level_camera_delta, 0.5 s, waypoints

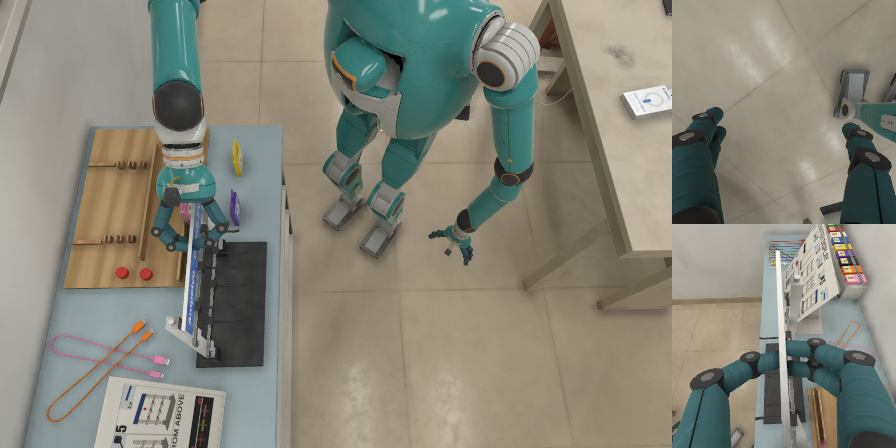R -219 760 280, 0 71 -71, -100 -3 -3, 0, tips 0 -10 129, 12 8 130, -12 8 130. L 435 1565 591, 0 100 0, -80 0 60, 126, tips 0 75 145, 12 -74 147, -12 -74 147. Base. Camera 1916, 2 92 40, 100 -3 0

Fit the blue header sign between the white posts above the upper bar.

R496501500500500500499t500517488i500483488m500485490 L501500501 B500500500
